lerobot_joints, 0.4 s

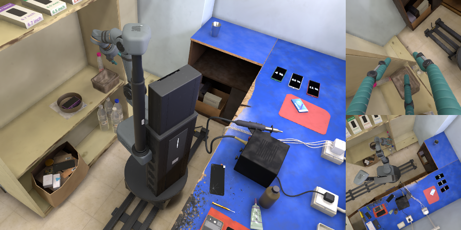R joints 2 -11 0 116 -60 74 -103, 529 -129 802, 18 -54 -82, -95 -31 -1, 76. Torso joints 450. Base. Camera -676 608 1835, 46 -49 -74, -67 -74 7
{"j1.pos": 2.4, "j2.pos": -10.7, "j3.pos": 0.1, "j4.pos": 115.8, "j5.pos": -59.9, "j6.pos": 74.4, "j7.pos": -102.6, "grip.pos": 59, "t1.pos": 449.6, "forward.pos": 0.0, "left.pos": 0.0, "turn_left.pos": 0.0}

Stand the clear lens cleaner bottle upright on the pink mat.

{"j1.pos": 2.3, "j2.pos": -10.6, "j3.pos": -0.3, "j4.pos": 114.7, "j5.pos": -59.8, "j6.pos": 75.7, "j7.pos": -104.2, "grip.pos": 59, "t1.pos": 404.6, "forward.pos": -0.1, "left.pos": -0.2, "turn_left.pos": 0.0}
